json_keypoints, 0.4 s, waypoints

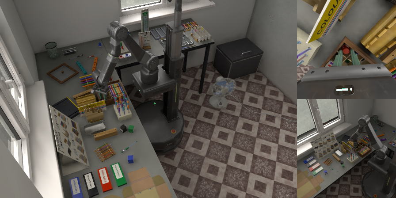R 469 32 62, -1 0 -100, 66 -75 -1, 25. Base. Camera 735 1463 1514, -28 -63 -72, -90 43 -2
{"arm": {"points": [470.4, 31.5, 182.3, 454.5, 48.9, 62.5, 484.2, 15.0, 62.1]}, "base": [0.0, 0.0, 0.000]}

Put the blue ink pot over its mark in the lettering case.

{"arm": {"points": [451.3, -31.7, 212.9, 434.6, -10.6, 93.0, 467.0, -52.7, 92.8]}, "base": [0.0, 0.1, 0.000]}
